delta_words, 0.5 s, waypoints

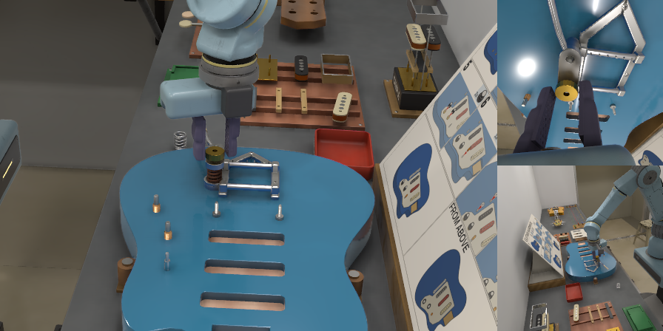R -9 485 885, -1 100 0, 95 1 32, 28. Base. Camera 583, 2 50 87, 100 -4 0

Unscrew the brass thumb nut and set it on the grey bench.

R left 4 near 15 cw 67 B500499500
